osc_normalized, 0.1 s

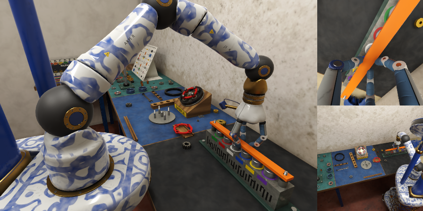R 549 157 122, -2 -3 -100, 94 34 -3, 29, tips 0 -27 146, 17 11 145, -17 10 145. Base. Camera 262 -371 509, 0 91 -41, 100 -2 -4

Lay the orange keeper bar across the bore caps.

[-0.004, -0.001, -0.018, 0.000, 0.000, 0.000, 0.81, 0.000, 0.000, 0.000, 0.000, 0.000, 0.000, 0.000, 0.000, 0.000, 0.000, 0.000, 0.000]
